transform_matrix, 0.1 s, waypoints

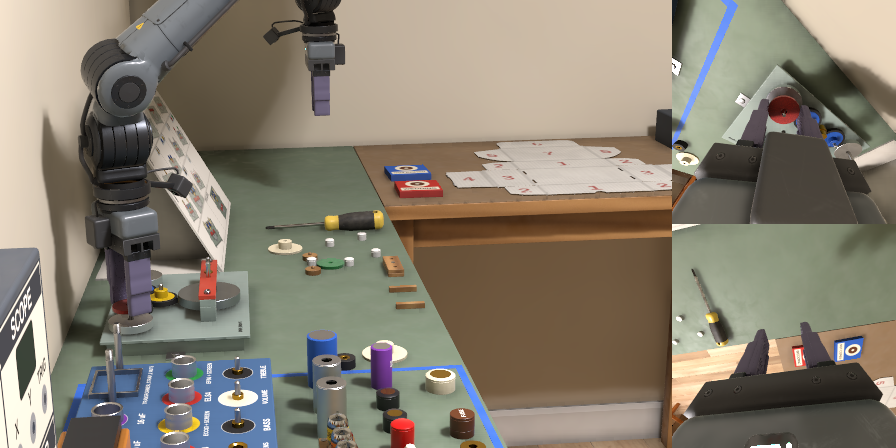R 143 -229 182, 0 0 -100, 1 -100 0, 46. L 432 466 62, 0 -1 -100, 51 -86 1, 43. Base. Camera 267 1793 526, -7 -96 -27, -100 8 -2
right matrix: 1.000 0.012 -0.004 0.143 0.012 -1.000 -0.003 -0.229 -0.004 0.003 -1.000 0.182; gripper: 0.046
left matrix: 0.862 0.506 -0.003 0.432 0.506 -0.862 -0.008 0.466 -0.007 0.006 -1.000 0.062; gripper: 0.043
base: 0.000 0.000 0.000

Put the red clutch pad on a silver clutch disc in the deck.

right matrix: 1.000 0.001 -0.003 0.144 0.001 -1.000 -0.001 -0.229 -0.003 0.001 -1.000 0.182
left matrix: 0.869 0.496 0.001 0.433 0.496 -0.869 -0.003 0.466 -0.001 0.003 -1.000 0.053; gripper: 0.033
